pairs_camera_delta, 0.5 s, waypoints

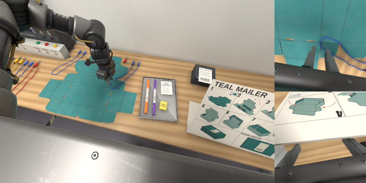R 648 41 498, 0 53 85, -98 -17 10, 110. L -160 -63 693, 0 53 85, 34 -80 50, 24. Base. Camera 640, 0 -53 -85

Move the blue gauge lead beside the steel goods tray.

R: position x=+0 y=+0 z=-1 | L: position x=-1 y=+11 z=+9 rotation rx=+0.2 ry=+3.5 rz=+5.5
